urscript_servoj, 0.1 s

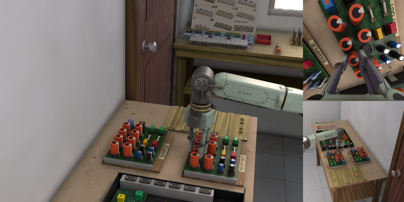R joints -25 101 87 61 81 98 116, 864 -75 59, 0 0 -100, -45 89 0, 29. Torso joints 568. Base. Camera 1544 940 809, -40 -81 -43, -90 44 3
servoj([-0.4295, 1.7699, 1.5266, 1.0676, 1.4113, 1.7054, 2.0253])
rq_move(194)
set_torso([0.568])
set_base([0.000, 0.000, 0.0000])

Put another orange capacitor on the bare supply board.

servoj([-0.4301, 1.7681, 1.5269, 1.0682, 1.4111, 1.7046, 2.0252])
rq_move(175)
set_base([0.000, 0.000, 0.0005])
